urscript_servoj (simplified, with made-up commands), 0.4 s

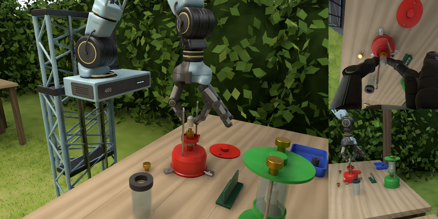R joints -13 22 -25 125 16 36 -40, 563 -74 181, -1 0 -100, 96 29 0, 17, tips 0 -21 176, 30 117 164, 0 20 178, -30 116 164. Torso joints 569. Camera 876 -686 426, -53 79 -31, 83 56 0
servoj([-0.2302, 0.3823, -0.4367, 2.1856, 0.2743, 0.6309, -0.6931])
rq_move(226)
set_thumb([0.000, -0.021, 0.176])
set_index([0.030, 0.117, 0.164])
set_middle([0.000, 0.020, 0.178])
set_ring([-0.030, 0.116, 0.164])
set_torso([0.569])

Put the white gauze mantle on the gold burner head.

servoj([-0.2200, 0.3993, -0.4259, 2.1874, 0.2867, 0.6133, -0.7033])
rq_move(250)
set_thumb([0.000, -0.019, 0.175])
set_index([0.030, 0.120, 0.161])
set_middle([0.000, 0.015, 0.177])
